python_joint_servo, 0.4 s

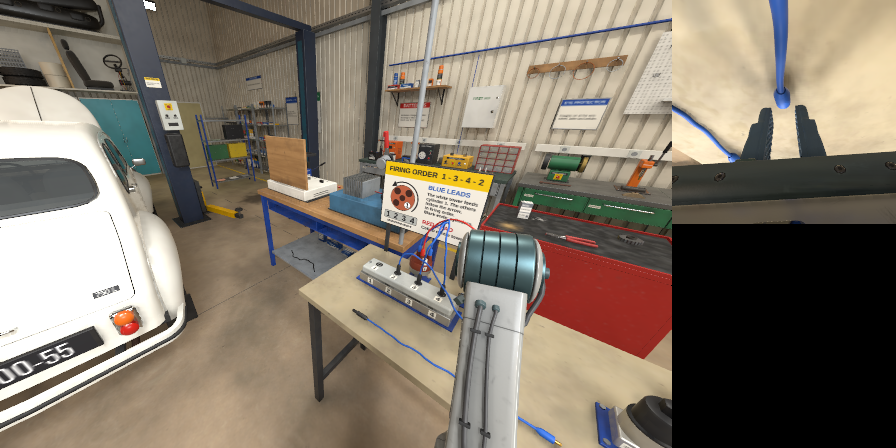R joints 22 34 -15 101 -17 56 -58, 418 -334 39, -33 -23 -91, 57 -82 0, 21. Torso joints 432. Base. Camera 15 147 655, 90 -3 -43, -4 -100 0
arm.servo_j([0.387, 0.590, -0.255, 1.766, -0.304, 0.970, -1.017])
arm.gripper.move(0.021)
torso.move(0.432)
base.move(0.000, 0.000, 0.000)

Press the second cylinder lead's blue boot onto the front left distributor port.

arm.servo_j([0.382, 0.617, -0.250, 1.773, -0.300, 0.934, -1.000])
